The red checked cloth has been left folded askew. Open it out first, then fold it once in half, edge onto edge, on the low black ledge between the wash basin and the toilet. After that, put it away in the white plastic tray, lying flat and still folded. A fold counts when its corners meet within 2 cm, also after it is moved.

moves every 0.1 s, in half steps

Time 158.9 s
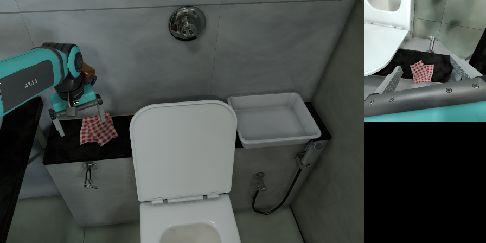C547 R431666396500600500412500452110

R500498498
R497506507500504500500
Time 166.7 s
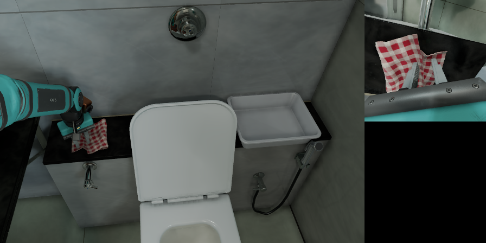C547 R412722424498600503415500447030

R497468496
R497456496
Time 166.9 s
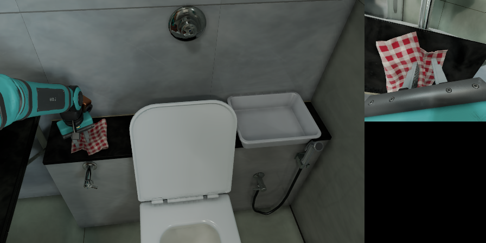C547 R412720424498600503415500447030

R499456496
R500470498
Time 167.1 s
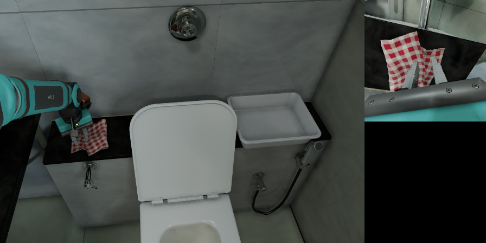C547 R412716424498600503415500447030

R500484498
hold
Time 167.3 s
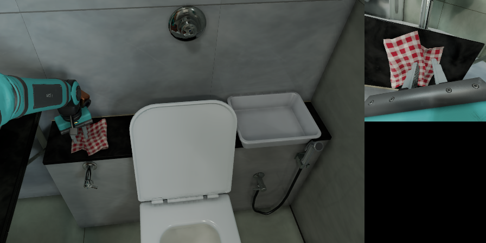C547 R412715424498600503415500447030

hold
R500498502498506502490
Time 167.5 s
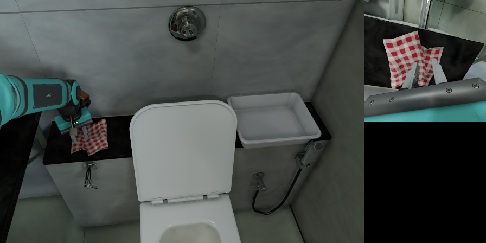C547 R412715424498600503415500447030

R503500508497510507500
R504504512495516509500
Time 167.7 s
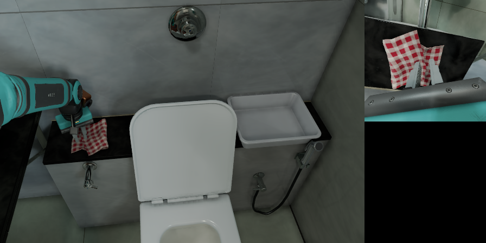C547 R413715425496600502413497451020

R504508512495516509500
R503516508497512507500
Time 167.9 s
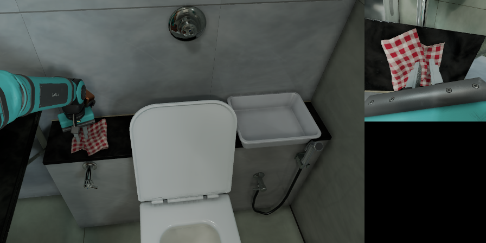C547 R413716426494600501411495454020

R503524506
R502528502
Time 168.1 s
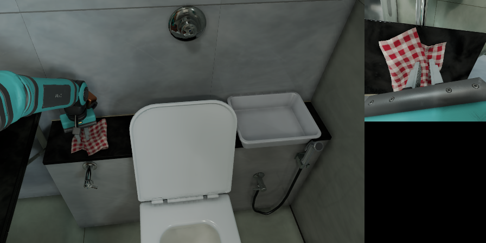C547 R413719426492600500410493457020

R500526500
R500516498
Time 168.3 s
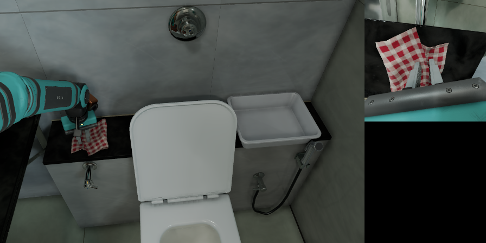C547 R413721427492600500410493457020

hold
hold
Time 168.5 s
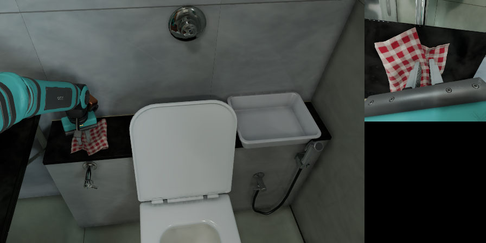C547 R413722426493600500410493457020

R500500498500500500492
hold
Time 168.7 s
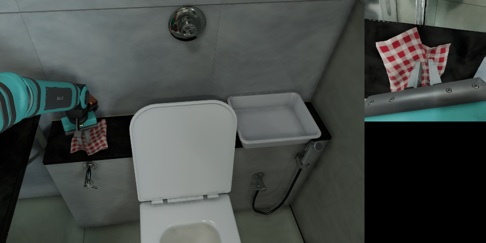C547 R413722426493600500410493457012

R500498498500500500493
R500498498500500500495
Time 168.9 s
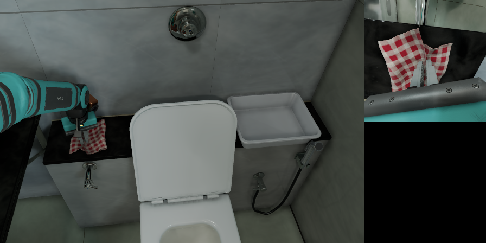C547 R413722426493600500410493457004

R500498498500500500497
R498498498500500500497
